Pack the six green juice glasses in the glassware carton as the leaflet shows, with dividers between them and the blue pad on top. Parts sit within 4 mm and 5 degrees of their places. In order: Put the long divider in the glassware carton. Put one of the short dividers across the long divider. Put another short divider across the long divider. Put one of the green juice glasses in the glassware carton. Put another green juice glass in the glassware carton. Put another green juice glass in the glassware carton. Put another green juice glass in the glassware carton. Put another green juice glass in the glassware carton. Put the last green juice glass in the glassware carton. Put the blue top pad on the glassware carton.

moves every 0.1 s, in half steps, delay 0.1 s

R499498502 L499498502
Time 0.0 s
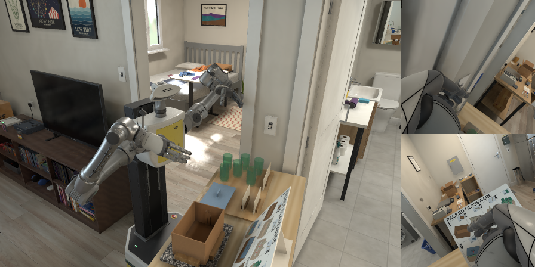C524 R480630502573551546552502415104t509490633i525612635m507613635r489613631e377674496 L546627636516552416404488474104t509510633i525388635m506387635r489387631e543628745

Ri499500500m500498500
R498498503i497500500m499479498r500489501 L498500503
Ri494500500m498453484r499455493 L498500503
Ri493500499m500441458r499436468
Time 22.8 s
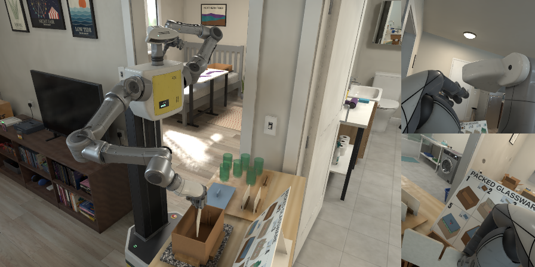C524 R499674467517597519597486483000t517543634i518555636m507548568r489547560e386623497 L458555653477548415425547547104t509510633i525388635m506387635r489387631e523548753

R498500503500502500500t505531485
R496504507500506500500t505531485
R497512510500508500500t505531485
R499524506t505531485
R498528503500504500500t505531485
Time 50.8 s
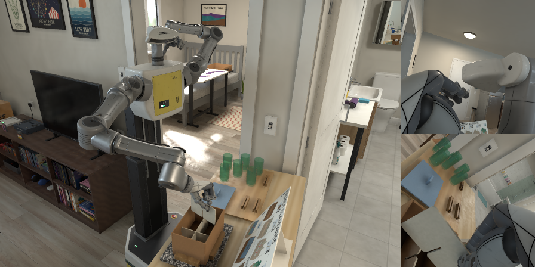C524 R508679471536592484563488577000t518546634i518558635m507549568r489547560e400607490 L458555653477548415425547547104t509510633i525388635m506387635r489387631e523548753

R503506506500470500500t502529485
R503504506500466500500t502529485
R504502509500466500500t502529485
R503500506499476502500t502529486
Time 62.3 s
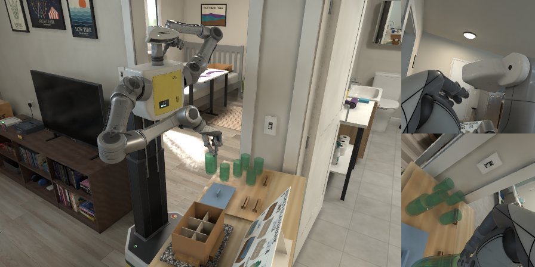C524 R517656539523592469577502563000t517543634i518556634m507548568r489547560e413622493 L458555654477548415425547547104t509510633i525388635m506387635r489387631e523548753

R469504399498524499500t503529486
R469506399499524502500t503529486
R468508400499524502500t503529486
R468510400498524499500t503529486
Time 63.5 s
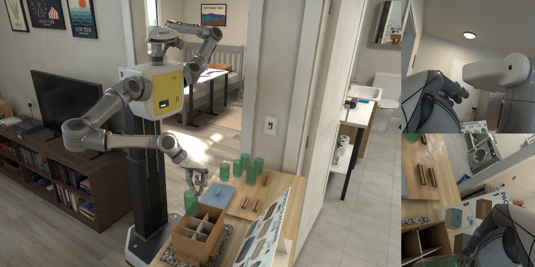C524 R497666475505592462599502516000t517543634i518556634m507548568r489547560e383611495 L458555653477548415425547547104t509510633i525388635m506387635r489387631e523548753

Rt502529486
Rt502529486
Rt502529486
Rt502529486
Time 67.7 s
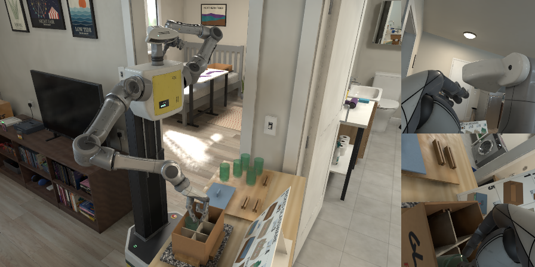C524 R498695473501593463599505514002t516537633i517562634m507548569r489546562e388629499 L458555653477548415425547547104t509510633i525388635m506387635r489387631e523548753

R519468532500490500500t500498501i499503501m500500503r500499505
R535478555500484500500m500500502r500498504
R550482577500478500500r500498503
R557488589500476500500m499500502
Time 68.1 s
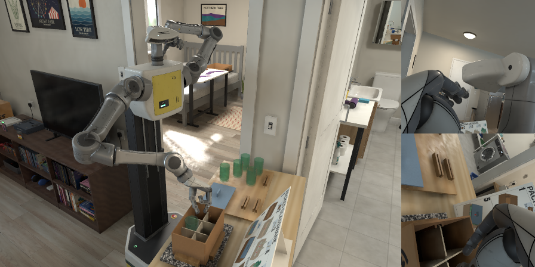C524 R501687478503593462598505519005t516535634i517566636m507547575r489545569e391626497 L458555653477548415425547547104t509510633i525388635m506387635r489387631e523548754

R561490591501476498500m499500502
R560492592501474498500m500500502
R558494591500474500500m500500502e563516499
R559494590500476500500m500500503e567512500
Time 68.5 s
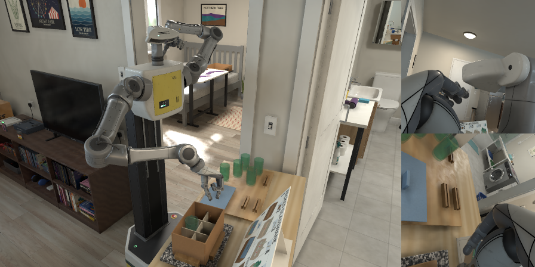C524 R516685499511593464592504539006t516535635i517567636m507546577r489543571e402630497 L458555653477548415425546547104t509510633i525388635m506387635r489387631e523548753

R561494591501476498500
R559496590501474498500m500501502
R559498590501474498500
R558500591501474498500
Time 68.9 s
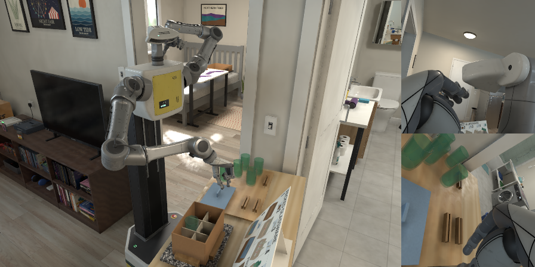C524 R530684519518592466583504556006t516535635i517567636m507547580r489543571e417634498 L458555654477548415425547547104t509510633i525388635m506387635r489387631e523548753

R558500591501474498500
R557500589501476498500
R557500589501476498500
R560500588501476498500
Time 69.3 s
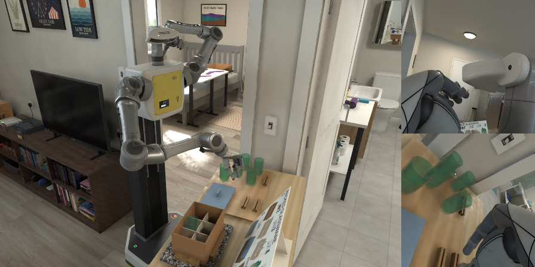C524 R544685539524592471571504571006t516535635i517567636m507547581r489543571e435637502 L458555654477548415425547547104t509510633i525388635m506387635r489387631e523548754

R559502590501474498500
R557504589501474498500
R557504589501476498500
R556506588501476498500
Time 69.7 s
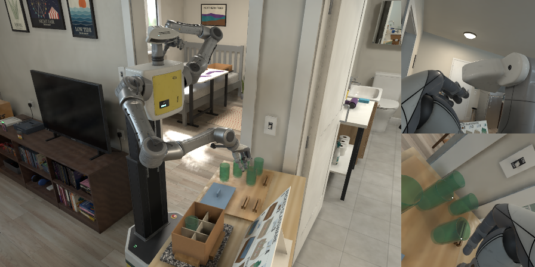C524 R556686557529592475558504582006t516535635i517567636m507547581r489543571e453637509 L459555654477548415425547547104t509510633i525388635m506387635r489387631e523548754

R552508581501476498500
R542512564501480498500
R526512543501486498500
R510508522
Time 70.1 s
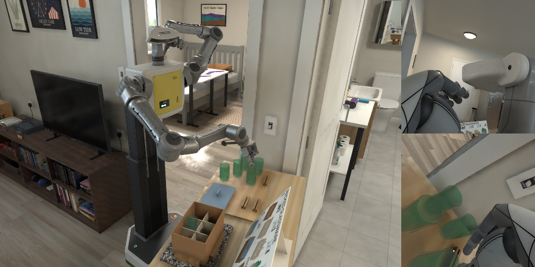C524 R570688577534592482541503591006t516535635i517567636m507547581r489543571e469636519 L459555654477548415425547547104t509510633i525388635m506387635r489387631e523548754

hold
hold
hold
hold
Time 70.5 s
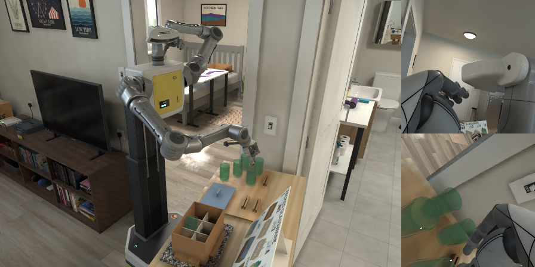C524 R572690579535592483538503592006t516535635i517567636m507547581r489543571e471636521 L458555654477548415425547547104t509510633i525388635m506387635r489387631e523547754

hold
R497498498
hold
hold
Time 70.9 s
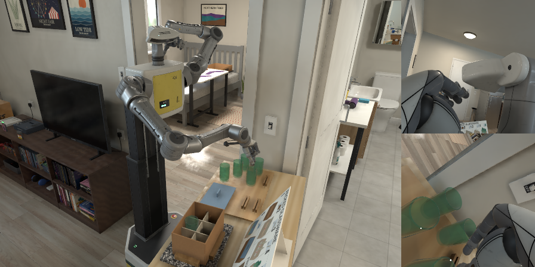C524 R572690579535592483538503592006t516535635i517567636m507547581r489543571e471636521 L459555654477548415425546547104t509510633i525388635m506387635r489387631e523548754

R497498498
hold
hold
R500516500
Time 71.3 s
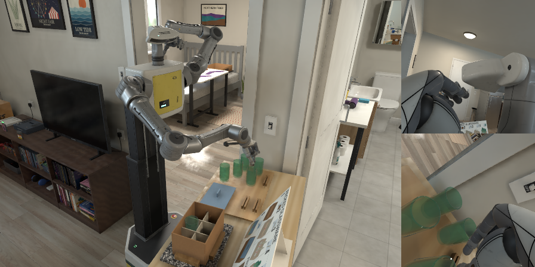C524 R572690579535592483538503592006t516535635i517567636m507547581r489543571e471636521 L459555654477548415425547547104t509510633i525388635m506387635r489387631e523548754

R500534500499498497500t500503500i500497500
R499538502t501506500i501494500
R498532499i501493500
R496516500t501505500i501493500
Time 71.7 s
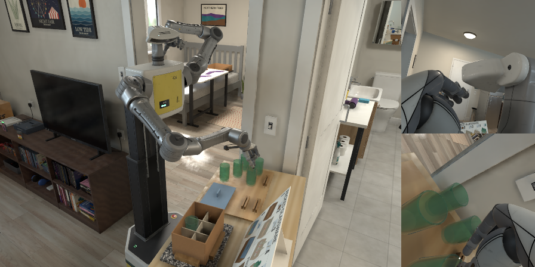C524 R572696579536592483537503593003t516537635i517564636m507547581r489543571e471639522 L459555654477548415425547547104t509510633i525388635m506387635r489387631e523548754

R496504500t501505500i501493500
Rt501505500
Rt500506498i501492497m500500499
Rt502518493i503481492m500500497r500501498
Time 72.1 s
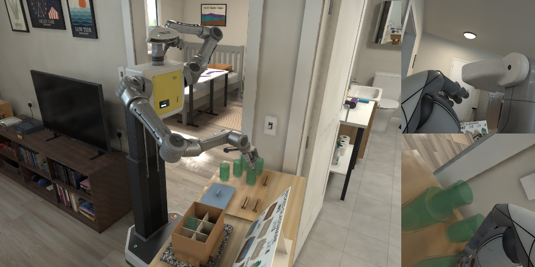C524 R572698579536592483537503593000t517541635i518559637m507547581r489543571e470640523 L459555654477548415425547547104t509510633i525388635m506387635r489387631e523548754

Rt503529486i505472485m500500496r500500497
Rt504535483i506472484r500500497
Rt505539482i506471484m500500497r500500497
R496494500t505536483i506469483m500500497r500500497
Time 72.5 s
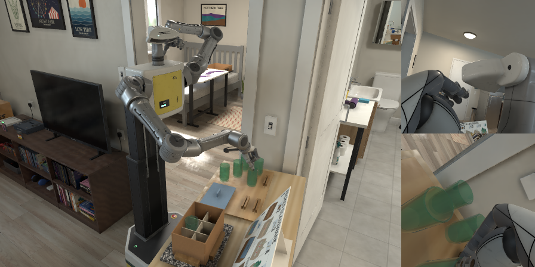C524 R572698579536592483538503593000t517541635i518554635m507547577r489544569e470640523 L459555654477548415425547547104t509510633i525388635m506387635r489387631e523548754

R491482492500504500500t504535484m500500497r500500497
R483466478500508500500t504534484i507466482m500500497r500500497
R468458456500512500500t504534484m500500497r500501497
R453456433500516500500t505534483m500500497r500501497
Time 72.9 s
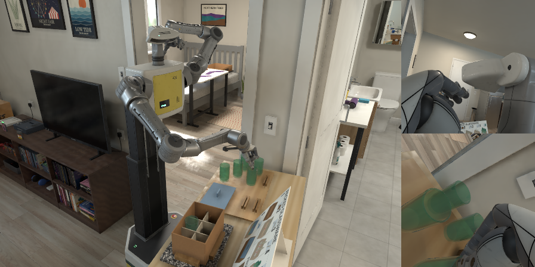C524 R571695577535592482540503592000t517543635i518556636m507547573r489544565e468639521 L459555654477548415425546547104t509510633i525388635m506387635r489387631e523548754

R443456419500520500500t505535483m500500497r500501497
R441458415500522500500t505535483m500500497r500501498
R441460415500522500500t505535483m500501497
R441462415499522502500t505535483r500502499
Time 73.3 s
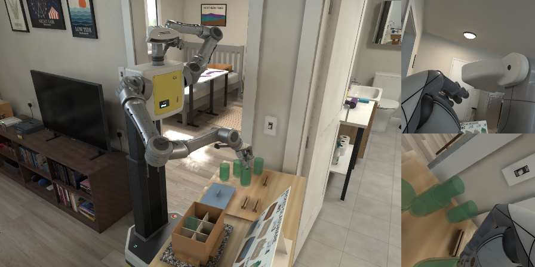C524 R559686560533592477553502585000t517543635i518555635m507548570r489545561e454637509 L458555654477548415425546547104t509510633i525388635m506387635r489387631e523548754

R439464414499522502500t505535483
R440464412500520500500t505535483
R440466412500520500500t505535483i507468483
R440466412499522502500t505535483
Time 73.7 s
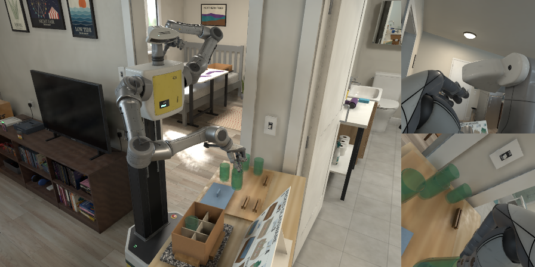C524 R547678541529592472566502575000t517543635i518555635m507548568r489547560e437633500 L459555654477548415425546547104t509510633i525388635m506387635r489387631e523548753

R438468411499522502500t505535483
R440470412500522500500t505535483
R440470412500522500500t505535483
R440470412499522502500t505535483
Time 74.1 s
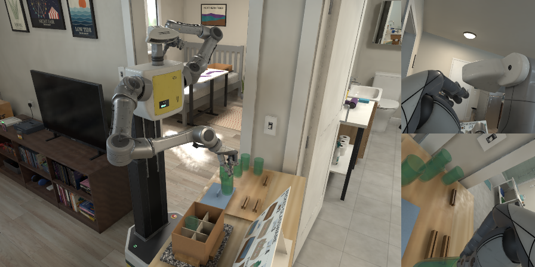C524 R533672521524592468577502563000t517543635i518555636m507548568r489547560e420626494 L458555654477548415425547547104t509510633i525388635m506387635r489387631e523548753

R440474412499522502500t505535483
R440474412499522502500t505535483
R438476411499522502500t505535483
R438478411500520500500t505535483
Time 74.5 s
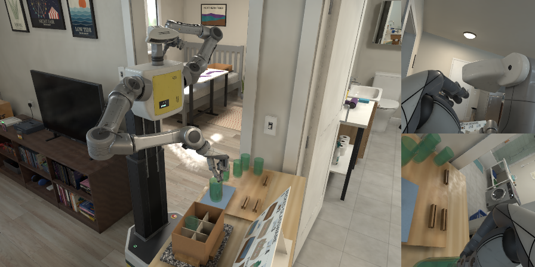C524 R520666501518592465587502550000t517543635i518555636m507548568r489547560e404617492 L458555654477548415425547547104t509510633i525388635m506387635r489387631e523548753

R438478411500520500500t505535483
R440480412499522502500t505535483
R440486412499522502500t505536483
R440492412499522502500t505536483
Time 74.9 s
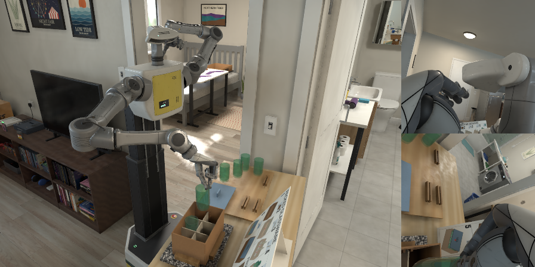C524 R506662481512592463594502535000t517543635i518555636m507548568r489547560e391608492 L458555653477548415425547547104t509510633i525388635m506387635r489387631e523548753

R439502414497522501500t505536483
R444512421498520499500t505536483
R461522443500516500500t505536482
R479528469499510502500t505536482
